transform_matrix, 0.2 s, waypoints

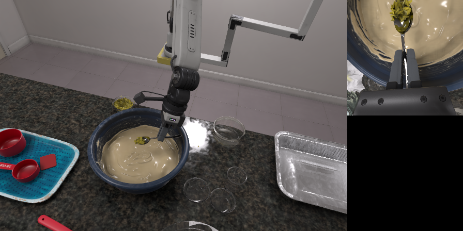R 643 84 135, 34 -22 -91, -90 -37 -24, 5. Camera 1058 203 658, -69 -14 -71, -26 96 6
matrix: 0.285 -0.897 0.337 0.643 -0.902 -0.370 -0.223 0.084 0.325 -0.240 -0.915 0.135; gripper: 0.005

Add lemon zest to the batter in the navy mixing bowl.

matrix: 0.292 -0.905 0.310 0.644 -0.937 -0.336 -0.097 0.080 0.192 -0.262 -0.946 0.118; gripper: 0.000
